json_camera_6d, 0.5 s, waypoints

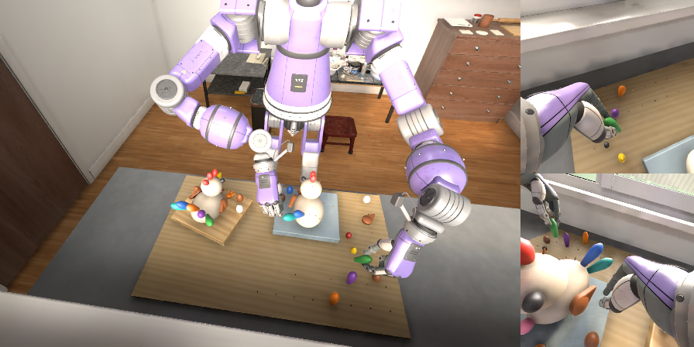R 61 114 818, 33 70 64, -16 71 -69, 0, tips 15 36 125, 16 58 125, 6 44 74, -10 41 66. L 270 216 666, -36 32 88, 17 -90 40, 7, tips 15 -31 124, 15 -61 126, 7 -45 63, -10 -43 56. Base. Camera 728, 0 -70 -72
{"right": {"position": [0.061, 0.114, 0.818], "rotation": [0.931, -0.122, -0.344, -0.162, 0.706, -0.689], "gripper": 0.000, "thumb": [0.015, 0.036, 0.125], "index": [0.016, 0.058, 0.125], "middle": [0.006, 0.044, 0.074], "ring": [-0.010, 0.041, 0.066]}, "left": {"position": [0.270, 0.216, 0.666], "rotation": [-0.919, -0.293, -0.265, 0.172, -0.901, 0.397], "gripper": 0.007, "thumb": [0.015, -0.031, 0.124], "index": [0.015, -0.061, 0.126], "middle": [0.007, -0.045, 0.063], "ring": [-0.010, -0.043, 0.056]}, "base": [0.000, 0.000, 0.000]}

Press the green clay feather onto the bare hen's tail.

{"right": {"position": [0.061, 0.114, 0.818], "rotation": [0.931, -0.122, -0.344, -0.162, 0.707, -0.689], "gripper": 0.000, "thumb": [0.015, 0.036, 0.125], "index": [0.016, 0.058, 0.125], "middle": [0.006, 0.044, 0.074], "ring": [-0.010, 0.041, 0.066]}, "left": {"position": [0.234, 0.167, 0.701], "rotation": [-0.795, -0.342, -0.502, 0.288, -0.940, 0.184], "gripper": 0.000, "thumb": [0.018, -0.052, 0.117], "index": [0.018, -0.041, 0.118], "middle": [0.007, -0.045, 0.063], "ring": [-0.010, -0.044, 0.056]}, "base": [0.000, 0.000, 0.000]}
